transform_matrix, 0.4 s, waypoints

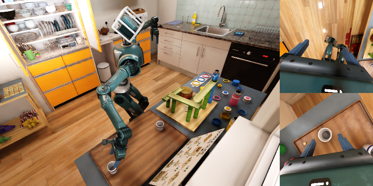R -58 -787 110, -41 -16 -90, -36 93 0, 73. L 302 359 388, 1 0 -100, 34 -94 1, 110. Base. Camera 131 -1189 896, -2 79 -62, 100 -3 -6
right matrix: -0.838 -0.361 -0.409 -0.058 -0.324 0.933 -0.159 -0.787 0.439 0.000 -0.899 0.110; gripper: 0.073
left matrix: 0.940 0.341 0.006 0.302 0.341 -0.940 -0.004 0.359 0.004 0.006 -1.000 0.388; gripper: 0.110
base: 0.000 0.000 0.000

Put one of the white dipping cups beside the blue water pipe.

right matrix: -0.860 -0.312 -0.404 -0.079 -0.282 0.950 -0.135 -0.804 0.426 -0.002 -0.905 0.083
